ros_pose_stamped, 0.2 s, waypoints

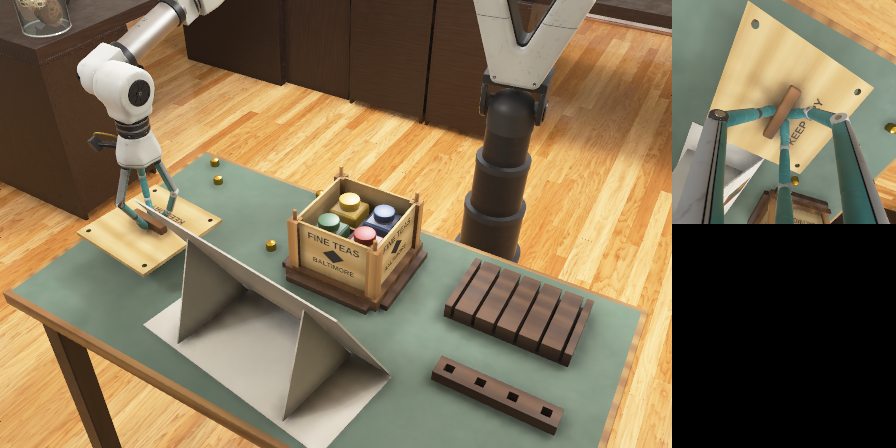R 493 -604 878, 1 -1 -100, -97 23 -1, 13, tips 0 -19 199, 8 6 197, -8 6 197. Base. Camera 1285 149 1691, -71 -32 -62, -41 91 0
pose: {position: {x: 0.4927, y: -0.6041, z: 0.8783}, orientation: {x: 0.619, y: -0.785, z: 0.006, w: 0.000}}
gripper: {position: 0.0134}
thumb: {thumb_x: 0.0000, thumb_y: -0.0195, thumb_z: 0.1991}
index: {index_x: 0.0076, index_y: 0.0060, index_z: 0.1974}
middle: {middle_x: -0.0083, middle_y: 0.0061, middle_z: 0.1972}
base: {forward: 0.0000, left: 0.0000, turn_left: 0.000}

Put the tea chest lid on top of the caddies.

pose: {position: {x: 0.4248, y: -0.5761, z: 0.9115}, orientation: {x: 0.625, y: -0.781, z: 0.000, w: 0.001}}
gripper: {position: 0.0000}
thumb: {thumb_x: 0.0000, thumb_y: -0.0038, thumb_z: 0.1946}
index: {index_x: 0.0072, index_y: -0.0052, index_z: 0.1952}
middle: {middle_x: -0.0081, middle_y: -0.0042, middle_z: 0.1951}
base: {forward: -0.0001, left: 0.0000, turn_left: 0.000}
